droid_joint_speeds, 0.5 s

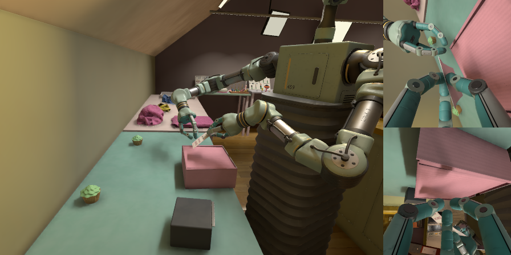R joints 40 64 -53 93 -85 80 17, 433 -276 152, -1 75 -67, -87 32 37, 11, tips 0 -14 147, 12 6 147, -12 7 147. L joints 45 17 -72 121 46 -67 72, 411 -159 203, 34 -78 -52, -61 24 -76, 0, tips 0 6 147, 7 -5 147, -5 -8 147. Torso joints 464. Base. Camera 867 525 480, -44 -84 -30, -89 45 4

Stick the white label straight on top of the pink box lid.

[0.00, 0.00, 0.00, 0.00, 0.00, 0.00, 0.00, 0.92, 0.000, 0.000, 0.000, 0.000, 0.000, 0.000, 0.000, 0.000, 0.000, -0.01, -0.01, 0.00, -0.01, -0.02, 0.00, 0.00, 1.00, 0.000, 0.000, 0.000, 0.000, 0.000, 0.000, 0.000, 0.000, 0.000, 0.000, 0.000, 0.000, 0.000]
